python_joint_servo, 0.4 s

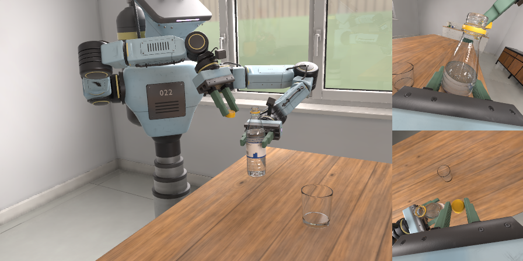R joints 115 2 -91 84 -93 70 -126, 480 132 1054, 47 30 -83, 54 -84 0, 31. L joints 94 81 -117 133 135 18 -58, 446 213 938, 78 -62 -14, -62 -78 -1, 56. Torso joints 172. Camera 1469 -148 1295, -94 17 -28, 20 98 -6
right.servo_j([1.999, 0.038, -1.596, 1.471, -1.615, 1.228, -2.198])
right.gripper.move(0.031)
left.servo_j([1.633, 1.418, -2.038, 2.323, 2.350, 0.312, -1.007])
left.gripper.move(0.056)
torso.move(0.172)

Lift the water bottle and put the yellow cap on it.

right.servo_j([2.046, 0.017, -1.549, 1.554, -1.540, 1.300, -2.136])
right.gripper.move(0.025)
left.servo_j([1.633, 1.209, -2.101, 2.322, 2.302, 0.395, -0.974])
left.gripper.move(0.051)
